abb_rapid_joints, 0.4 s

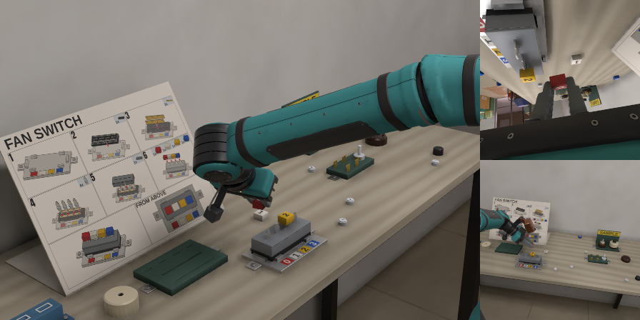R joints -6 -11 125 -48 73 108, 526 -113 97, 8 -70 -71, 100 10 1, 21. Camera -122 951 715, 50 -77 -39, -84 -54 -3
MoveAbsJ [-5.6,-11.3,124.7,-47.6,73.2,107.6], vmax, fine, tool0;
g_MoveTo 21.1;

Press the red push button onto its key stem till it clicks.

MoveAbsJ [-12.7,-10.3,124.6,-41.4,85.7,121.1], vmax, fine, tool0;
g_MoveTo 0.2;
